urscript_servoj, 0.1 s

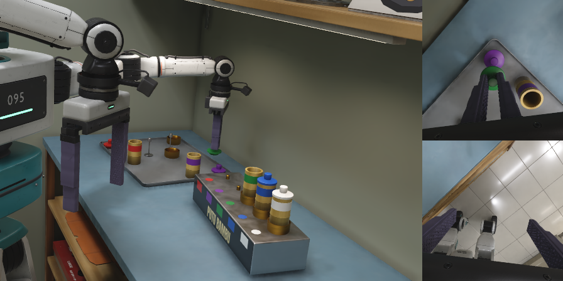R joints 149 19 -135 97 -36 74 -133, 424 -121 260, 0 0 -100, 0 -100 0, 128. L joints 86 88 -81 54 87 -94 -20, 318 736 99, 0 1 -100, 23 -97 -1, 16. Torso joints 373. Base. Camera 911 -870 637, -34 89 -29, 92 38 9
servoj([2.5997, 0.3278, -2.3569, 1.6999, -0.6209, 1.2947, -2.3195]) # right
rq_move(0) # right
servoj([1.5032, 1.5357, -1.4181, 0.9449, 1.5110, -1.6344, -0.3566]) # left
rq_move(222) # left
set_torso([0.373])
set_base([0.000, 0.000, 0.0000])

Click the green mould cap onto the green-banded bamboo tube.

servoj([1.5212, 1.5176, -1.3779, 1.0842, 1.5002, -1.6966, -0.2018]) # left
rq_move(254) # left
set_base([0.000, 0.000, 0.0002])
